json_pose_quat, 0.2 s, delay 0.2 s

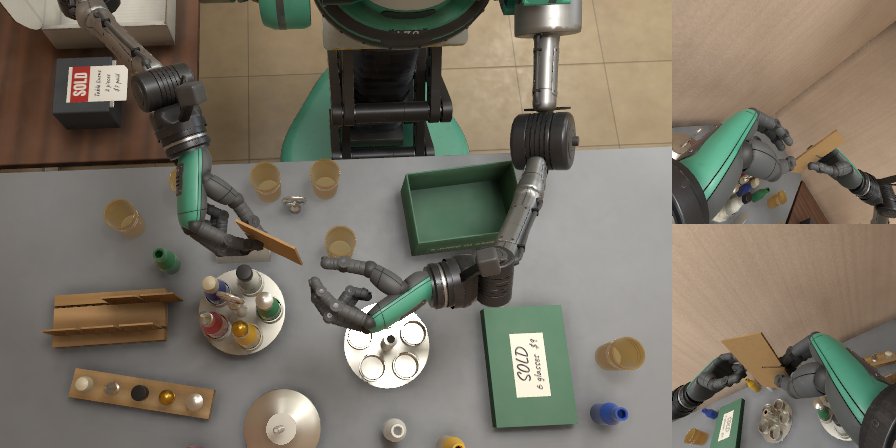R 536 -246 380, 44 77 -47, 87 -50 0, 0, tips 15 41 124, 23 54 125, 6 54 125, -10 43 56, -22 42 50. L 590 -157 381, -50 -87 0, -87 50 -1, 15, tips 15 -32 125, 24 -62 125, 6 -62 125, -10 -40 66, -21 -39 60. Base. Camera 758 -156 1182, -28 2 -96, 4 100 1
{"right": {"position": [0.536, -0.246, 0.380], "rotation": [0.260, -0.742, -0.429, -0.445], "gripper": 0.000, "thumb": [0.015, 0.041, 0.124], "index": [0.023, 0.054, 0.125], "middle": [0.006, 0.054, 0.125], "ring": [-0.010, 0.043, 0.056], "little": [-0.022, 0.042, 0.050]}, "left": {"position": [0.590, -0.157, 0.381], "rotation": [0.611, 0.351, -0.612, 0.358], "gripper": 0.015, "thumb": [0.015, -0.032, 0.125], "index": [0.024, -0.062, 0.125], "middle": [0.006, -0.062, 0.125], "ring": [-0.010, -0.040, 0.066], "little": [-0.021, -0.039, 0.060]}, "base": [0.000, 0.000, 0.000]}

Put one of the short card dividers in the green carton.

{"right": {"position": [0.536, -0.246, 0.381], "thumb": [0.016, 0.056, 0.119], "index": [0.022, 0.048, 0.123], "middle": [0.005, 0.045, 0.121], "ring": [-0.011, 0.043, 0.056], "little": [-0.021, 0.041, 0.051]}, "left": {"position": [0.573, -0.180, 0.380], "rotation": [0.610, 0.375, -0.601, 0.354], "gripper": 0.014, "thumb": [0.015, -0.033, 0.124], "index": [0.024, -0.061, 0.125], "middle": [0.006, -0.061, 0.125], "little": [-0.021, -0.039, 0.059]}}
